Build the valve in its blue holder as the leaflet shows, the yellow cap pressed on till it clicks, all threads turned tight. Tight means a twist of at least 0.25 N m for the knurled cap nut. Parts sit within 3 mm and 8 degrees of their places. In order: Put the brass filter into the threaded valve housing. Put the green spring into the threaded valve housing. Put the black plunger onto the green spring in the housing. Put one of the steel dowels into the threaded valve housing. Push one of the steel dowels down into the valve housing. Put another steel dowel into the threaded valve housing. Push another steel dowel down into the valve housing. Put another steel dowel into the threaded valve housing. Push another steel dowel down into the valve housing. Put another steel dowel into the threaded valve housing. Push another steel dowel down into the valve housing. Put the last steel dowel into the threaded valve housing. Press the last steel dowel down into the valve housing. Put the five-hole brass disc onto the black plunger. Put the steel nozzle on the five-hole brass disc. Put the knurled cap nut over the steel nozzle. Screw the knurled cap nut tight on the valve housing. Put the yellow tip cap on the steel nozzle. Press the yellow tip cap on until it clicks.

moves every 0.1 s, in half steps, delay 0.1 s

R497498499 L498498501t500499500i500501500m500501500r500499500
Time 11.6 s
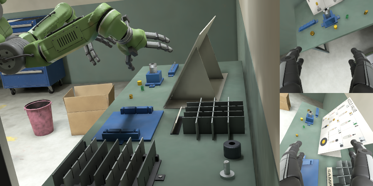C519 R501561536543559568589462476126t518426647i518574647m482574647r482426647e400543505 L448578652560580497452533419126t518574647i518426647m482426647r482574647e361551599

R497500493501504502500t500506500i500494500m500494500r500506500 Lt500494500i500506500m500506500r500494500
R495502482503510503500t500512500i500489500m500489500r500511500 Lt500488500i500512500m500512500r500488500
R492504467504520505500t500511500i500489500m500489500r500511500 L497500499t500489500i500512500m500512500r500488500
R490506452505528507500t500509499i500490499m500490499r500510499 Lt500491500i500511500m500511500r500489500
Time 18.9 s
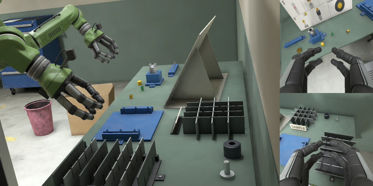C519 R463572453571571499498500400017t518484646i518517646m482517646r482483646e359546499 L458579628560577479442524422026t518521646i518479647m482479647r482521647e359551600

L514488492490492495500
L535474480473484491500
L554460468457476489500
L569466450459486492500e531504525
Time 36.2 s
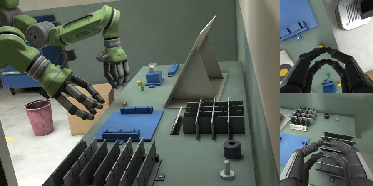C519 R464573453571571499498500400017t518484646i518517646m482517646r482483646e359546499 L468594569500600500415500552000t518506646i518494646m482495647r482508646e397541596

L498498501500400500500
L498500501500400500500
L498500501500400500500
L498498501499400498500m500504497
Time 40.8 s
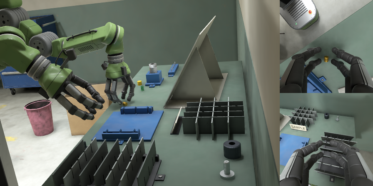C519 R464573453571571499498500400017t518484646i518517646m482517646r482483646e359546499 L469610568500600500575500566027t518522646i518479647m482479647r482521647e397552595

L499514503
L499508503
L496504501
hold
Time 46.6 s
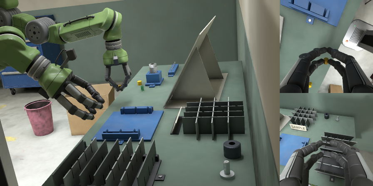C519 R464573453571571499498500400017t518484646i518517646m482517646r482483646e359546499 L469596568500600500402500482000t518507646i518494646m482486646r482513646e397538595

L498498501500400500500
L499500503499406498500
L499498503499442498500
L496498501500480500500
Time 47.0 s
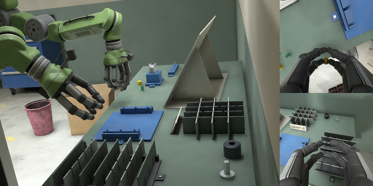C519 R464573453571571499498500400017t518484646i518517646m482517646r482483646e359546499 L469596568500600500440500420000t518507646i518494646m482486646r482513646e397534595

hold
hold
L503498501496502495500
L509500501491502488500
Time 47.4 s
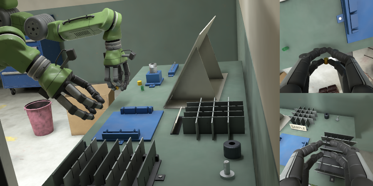C519 R464573453571571499498500400017t518484646i518517646m482517646r482483646e359546499 L469596568500600500447500415000t518507646i518494646m482486646r482513646e397534596

L511500500485504482500
L513500499481506477500
L515500501479508474500
L518502502478508472500
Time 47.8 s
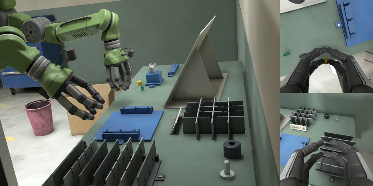C519 R464573453571571499498500400017t518484646i518517646m482517646r482483646e359546499 L472596567512599489445498417000t518507646i518494646m482486646r482513646e391537599

L518502502478506472500
L518502502477506473500
L515504501477506473500
L515504501478506472500
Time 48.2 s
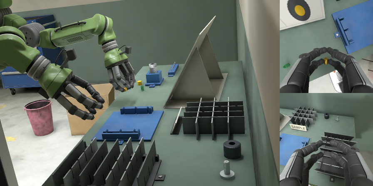C519 R464573453571571499498500400017t518484646i518517646m482517646r482483646e359546499 L477597567530591472439496421000t518507646i518494646m482486646r482513646e383543603

L516504502478508472500
L516504502477508473500
L516506502477506473500
L516506502478506472500
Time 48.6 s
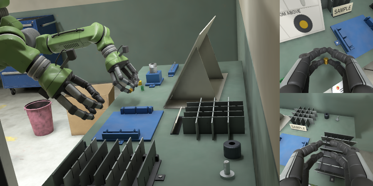C519 R464573453571571499498500400017t518484646i518517646m482517646r482483646e359546499 L481598566546577455434495425000t518507646i518494646m482486646r482513646e376548605

L514508503478506472500
L514510503477506473500
L514510503477508473500
L514512503478508472500
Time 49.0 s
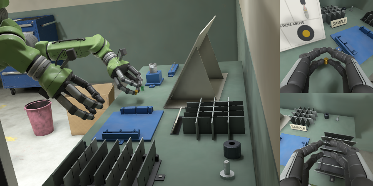C519 R464573453571571499498500400017t518484646i518517646m482517646r482483646e359546499 L485599566557558441430496429000t518507646i518494646m482486646r482513646e373553606

L514514503478506472500
L510516503480504476500
L508520503487504483500
L503524501495502491500
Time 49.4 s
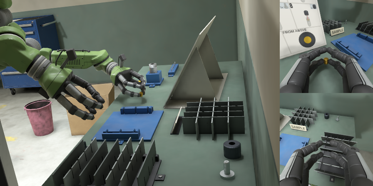C519 R464573453571571499498500400017t518484646i518517646m482517646r482483646e359546499 L489602566563535431426499432000t518507646i518494646m482486646r482513646e375558606

L500514500
hold
L498498501
hold
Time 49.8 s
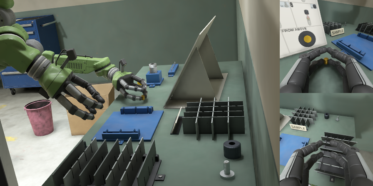C519 R464573453571571499498500400017t518484646i518517646m482517646r482483646e359546499 L489605567564531429426500433000t518507646i518494646m482486646r482513646e377559607

L498500501
L498506501
L499512503
L499510503
L498508501
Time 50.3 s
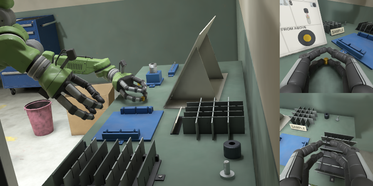C519 R464573453571571499498500400017t518484646i518517646m482517646r482483646e359546499 L489606567564531430426500433000t518507646i518494646m482486646r482513646e377560607

hold
L498502501
hold
L498502501
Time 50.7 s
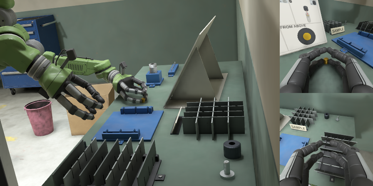C519 R464573453571571499498500400017t518484646i518517646m482517646r482483646e359546499 L489608567564531430426500433000t518507646i518494646m482486646r482513646e378560607

hold
hold
Lr500496499
Lt500502499i500499499m500501499r500499499
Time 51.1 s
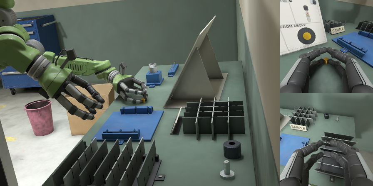C519 R464572453571571499498500400017t518484646i518517646m482517646r482483646e359546499 L489608567564531430426500433000t518507646i518494646m482486646r482513646e378560607

Lt500509500i500490500m500496500r500505500
Lt500514500i500484500m500492500r500509500
Lt500512501i500485501m500492501r500509501
Li500491501
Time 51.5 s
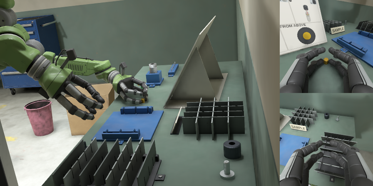C519 R464573453571571499498500400017t518484646i518517646m482517646r482483646e359546499 L489608567564531430426500433012t518515646i518487646m482483646r482516646e378560607

hold
Lm500499500r500501500
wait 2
L499496498509500507500
L501494497517500517500
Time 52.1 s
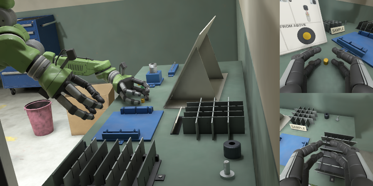C519 R464573453571571499498500400017t518484646i518517646m482517646r482483646e359546499 L489608567564531430426500433028t518522647i518478647m482478647r482522647e378560607

L503494497523500521500
L502496495524500523500
L505494496524500523500
L503494497524500523500
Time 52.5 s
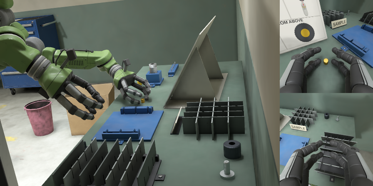C519 R464573453571571499498500400017t518484646i518517646m482517646r482483646e359546499 L490608566558550436426500433028t518522647i518478647m482478647r482522647e379556606

L503494497523500521500
L501496497520500518500
L502496499512500510500
hold
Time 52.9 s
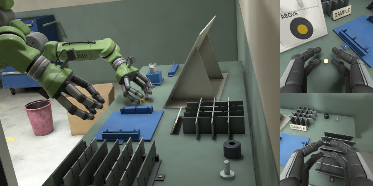C519 R464573453571571499498500400017t518484646i518517646m482517646r482483646e359546499 L491608565549569446426500433028t518522647i518478647m482478647r482522647e384552605

hold
hold
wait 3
Lt500495500i500505500m500506500r500495500
hold
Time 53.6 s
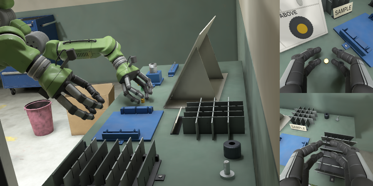C519 R464573453571571499498500400017t518484646i518517646m482517646r482483646e359546499 L491608565548571448426500433028t518522647i518478647m482478647r482522647e385551605

Lt500495500i500505500m500506500r500495500
Lt500495500i500505500m500506500r500495500
Lt500495500i500505500m500506500r500495500
Lt500495500i500505500m500506500r500495500
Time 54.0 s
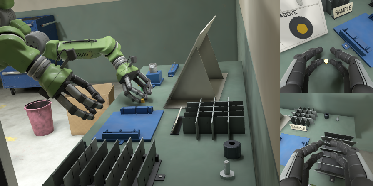C519 R464573453571571499498500400017t518484646i518517646m482517646r482483646e359546499 L491608565548571448426500433016t518516647i518484647m482484647r482517647e385551605

Lt500495500i500505500m500506500r500494500
Lt500495500i500505500m500501499r500499499
Lt500495500i500505500
Lt500495500i500506500
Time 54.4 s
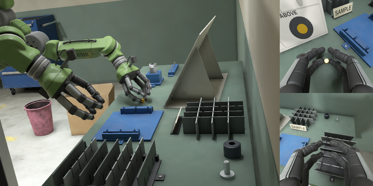C519 R464573453571571499498500400017t518484646i518517646m482517646r482483646e359546499 L491608565548571448426500433004t518510647i518489647m482487648r482515648e385551605

L498490501t500499499i500502499m500504499r500497499
L498474501t500497498i500506497m500509497r500491498
L501460515500496500500t500493496i500511494m500515494r500486495
L506450538500486500500t500490495i500515492m500519492r500482492
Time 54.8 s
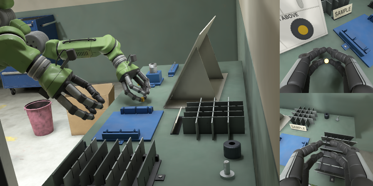C519 R464573453571571499498500400017t518484646i518517646m482517646r482483646e359546499 L491605565548571448426500433000t518507646i518493646m482488647r482515647e385551605

L511448562500478500500t500497499i500505498m500509497r500491497
L516456580500474500500t500499499i500502499m500506498r500494498
L520464591500472500500i500501499
L521468595500470500500t500499499
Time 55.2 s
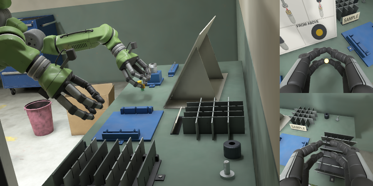C519 R463572453571571499498500400017t518484646i518517646m482517646r482483646e359546499 L494595578555571455436500423000t518506646i518494646m482488647r482514647e382549606

L519468595500468500500i500502499
Re502498499 L519468593500470500500e507500508
L518468592502470499500
L521468593502470499500t500498500i500503499
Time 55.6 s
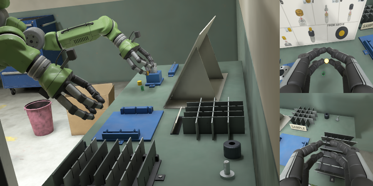C519 R464573453571571499498500400017t518484646i518517646m482517646r482483646e359546499 L499588599563571468455499411000t518507646i518493646m482488647r482514647e383547608

L520470591500470500500
L518474587500472500500
L514486570502478499500t500498499
L507506547503488501500
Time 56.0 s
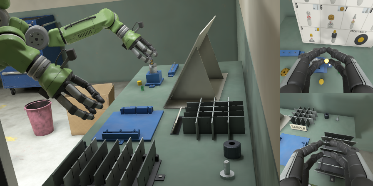C519 R464573453571571499498500400017t518484646i518517646m482517646r482483646e359546499 L504582619569570482476499403000t518506646i518493646m482488647r482514647e387546611

L503510525500494500500
hold
L498500501502500499500
hold
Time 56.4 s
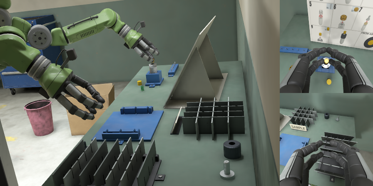C519 R464573453571571499498500400017t518484646i518517646m482517646r482483646e359546499 L506583626570571487482499402000t518506646i518493646m482488647r482514647e388546612

L497498499
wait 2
L497498499
hold
L497498499
hold
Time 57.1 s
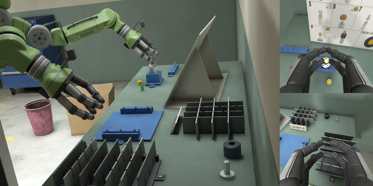C519 R464573453571571499498500400017t518484646i518517646m482517646r482483646e359546499 L505583626569571487482500402000t518506646i518493646m482488647r482514647e388546612

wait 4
Re500490500 L497504503e500488500
L498508505e500490500
L497506503
hold
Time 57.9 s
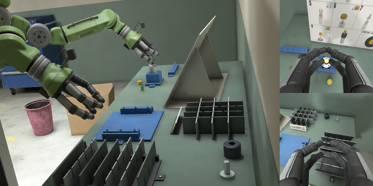C519 R464573453571571499498500400017t518484646i518517646m482517646r482483646e359545499 L505585627569571487482500402000t518506646i518493646m482488647r482514647e388544612

hold
hold
hold
L498498501
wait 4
L498500501
L498502501
L498504501
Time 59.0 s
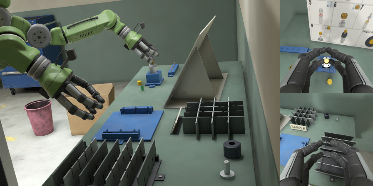C519 R464573453571571499498500400017t518484646i518517646m482517646r482483646e359545499 L505585627569571487482500402000t518506646i518493646m482488647r482514647e388544612

L497504499
L497504499
hold
hold
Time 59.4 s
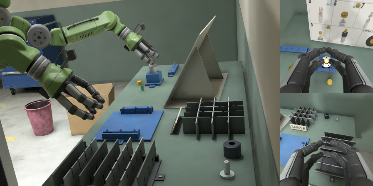C519 R464573453571571499498500400017t518484646i518517646m482517646r482483646e359545499 L505586627569571487482500402000t518506646i518493646m482488647r482514647e388545612

hold
Lt500500499i500502499m500505498r500495498
Lt500505500i500496500m500500499r500499499
Lt500511501i500490501m500494500r500504500
Lt500512501i500488501m500493500r500505500
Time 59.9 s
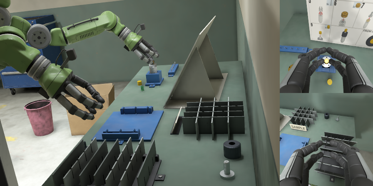C519 R464573453571571499498500400017t518484646i518517646m482517646r482483646e359545499 L505586627569571487482500402000t518508646i518493646m482488647r482515647e388545612

Lm500493500r500505500
Lm500494500
Lm500498500
L498498501i500499500
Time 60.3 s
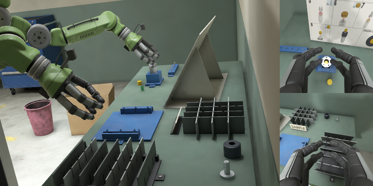C519 R464573453571571499498500400017t518484646i518517646m482517646r482483646e359545499 L505586627569571487482500402022t518519647i518481647m482480647r482519647e388545612

Lm500501500
Lr500499500
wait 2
L497484497t500501500i500498500m500499500r500501500
L492474490
L480488469501506502500
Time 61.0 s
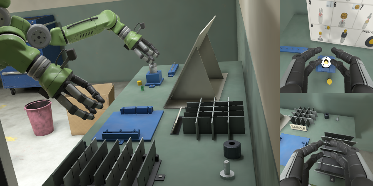C519 R464573453571571499498500400017t518484646i518517646m482517646r482483646e359545499 L505584626570571487482500402024t518520647i518480647m482480647r482520647e388545612

L469510448501510502500
L462530433500514504500
L458540430500516504500
L460544434501516504500
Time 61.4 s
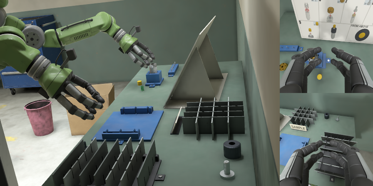C519 R464572453571571499498500400017t518484646i518517646m482517646r482483646e359545499 L498588614566573482474500403026t518521647i518479647m482479647r482521647e382545609

L465544443501516504500
L477540462499512503500
L488532481
L493518494
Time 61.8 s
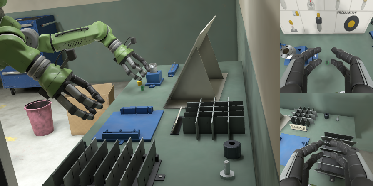C519 R464573453571571499498500400017t518484646i518517646m482517646r482483646e359545499 L492597603563574476465500406026t518521647i518479647m482479647r482521647e376547607

hold
L498498501
hold
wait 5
L498518501
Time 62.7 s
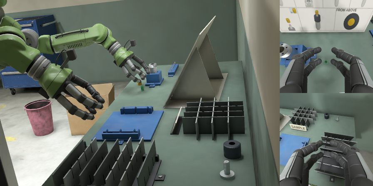C519 R464573453571571499498500400017t518484646i518517646m482517646r482483646e359545499 L491599603563574476465500406026t518521647i518479647m482479647r482521647e376548607

L500538500
L500540500501500502500
L498532501
L498518501502500499500
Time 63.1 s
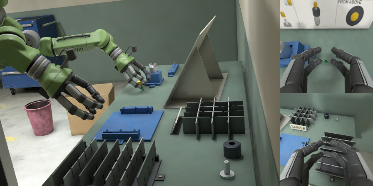C519 R464573453571571499498500400017t518484646i518517646m482517646r482483646e359545499 L492606603562575476465499406026t518521647i518479647m482479647r482521647e377549607

hold
hold
Lt500497500i500503500m500503500r500497500
Lt500495500i500505500m500505500r500494500
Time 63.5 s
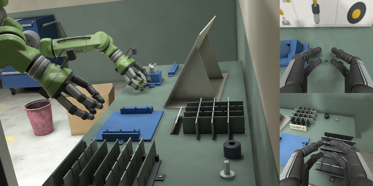C519 R464573453571571499498500400017t518484646i518517646m482517646r482483646e359545499 L492607603562575477465500406026t518521647i518479647m482479647r482521647e377550607

Lt500495500i500505500m500505500
Lt500495500i500505500m500506500r500494500
Lt500495500i500505500m500506500r500494500
Lt500495500i500505500m500506500r500494500
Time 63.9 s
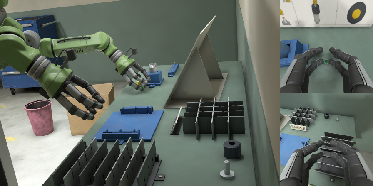C519 R464573453571571499498500400017t518484646i518517646m482517646r482483646e359545499 L492607603562575477465500406014t518514647i518484647m482485647r482514647e377550607

Lt500495500i500505500m500501500r500499500
Lt500495500i500505500
Lt500495500i500505500
Lt500495500i500505500m500501499r500499499
